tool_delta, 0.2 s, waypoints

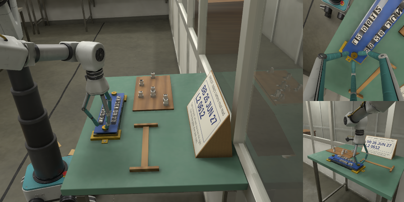R -221 619 906, 0 100 0, 100 0 8, 35, tips 0 -24 199, 21 12 199, -21 12 199. Base. Camera 680, -3 50 86, 100 5 0

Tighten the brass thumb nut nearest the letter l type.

R501501514500500500499t500501500i500500500m500500500 B500500500
